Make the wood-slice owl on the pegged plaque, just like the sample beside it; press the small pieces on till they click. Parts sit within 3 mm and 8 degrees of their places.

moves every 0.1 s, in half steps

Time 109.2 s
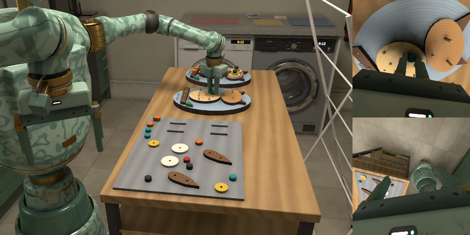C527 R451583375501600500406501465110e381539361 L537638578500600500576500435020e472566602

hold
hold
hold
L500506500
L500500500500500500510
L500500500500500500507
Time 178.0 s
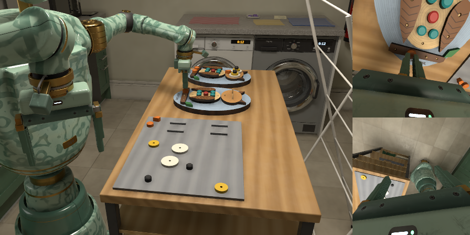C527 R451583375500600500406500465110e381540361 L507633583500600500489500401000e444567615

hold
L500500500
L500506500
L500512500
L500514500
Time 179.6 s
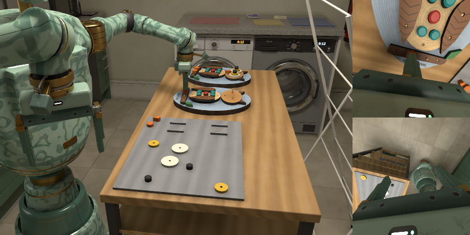C527 R451583375500600500406500465110e381540360 L507634583500600500489500401000e445567615

L492444488500504500510
L475452455502516504509e508498498
L458480419504530508514e524500493
L447496399506536510500e540498489
L443500393506538510508
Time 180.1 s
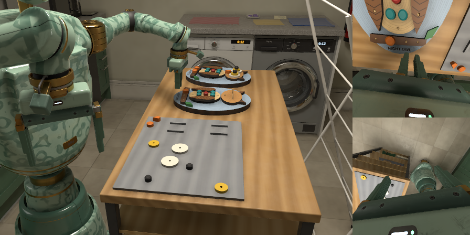C527 R451582375500600500406500465110e382540361 L498626565495600504468502405022e448566614

L441498389504538512500
L441500391504538512507
L443502391504538512500
L441502389504540512507
L441500391504538512500
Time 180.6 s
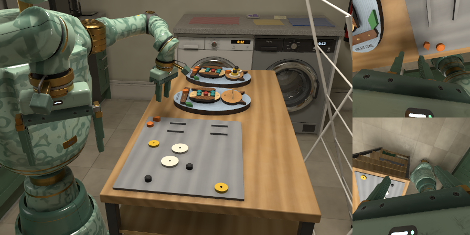C527 R451583375500600500406500465110e382540361 L483626537489599512437503422036e471566602

L443500395504536510504e604506405
L452510413502532510500e584506408
L464522437502524508500e560508423
L479536464500512504500
L492542484
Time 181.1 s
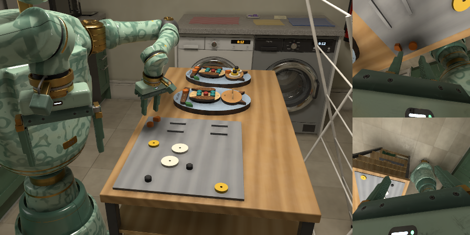C527 R451583374500600500406500465110e382540361 L474631521486597518422501437040e491569581

L498528496
L498510500
hold
hold
L500476500500500500515
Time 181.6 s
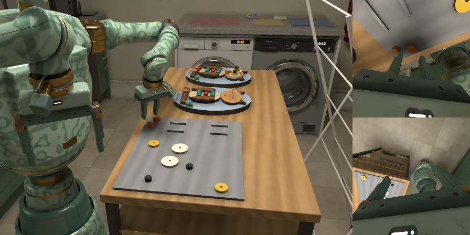C527 R451583375500600500406500465110e381540361 L474634520486597518422500437040e491571581

L500450500500500500539
L500428500
L500420502500500500524
L500418502
L498424500500500500510
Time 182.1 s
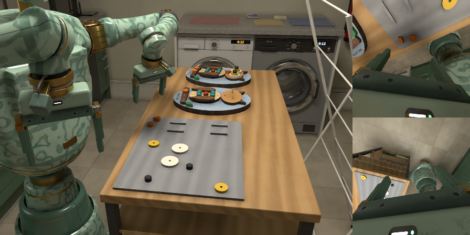C527 R451583375500600500406500465110e382540361 L474615520486598517422500437110e490562582

L498438500
L498456500502500502500
L500478500
L500492500
hold
hold
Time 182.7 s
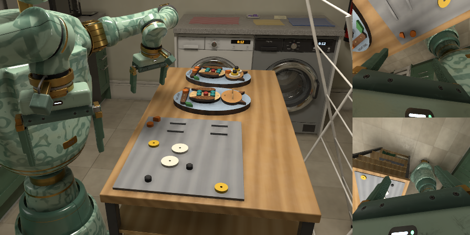C527 R451583375500600500406500465110e382540361 L474607520486597517422500437110e490556582

L500524502500500500481
L500552500500500500460
L498572500500500500471
L498580500500500500471
L498578502
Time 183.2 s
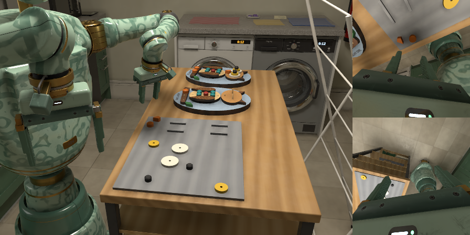C527 R451583375500600500406500465110e382540361 L474618520485597518422500437048e491564581

L498570502
L498558500
L500542500498500498500
L500522500
hold
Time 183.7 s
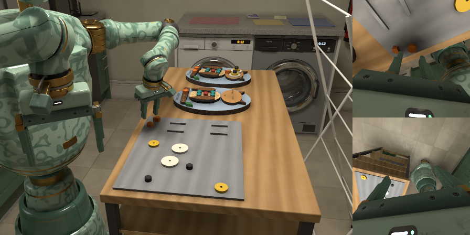C527 R451583375500600500406500465110e382540361 L474634520486597518422500437041e491571581

hold
L498474500500500500515
L500450500500500500538
L500430500
L498420500500500500527
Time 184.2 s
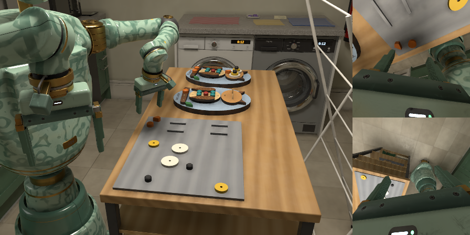C527 R451583375500600500406500465110e382540361 L474625520486598517422500437079e491566582

L498416500
L498422500502500500510
L498438500
L500456502
L500476502
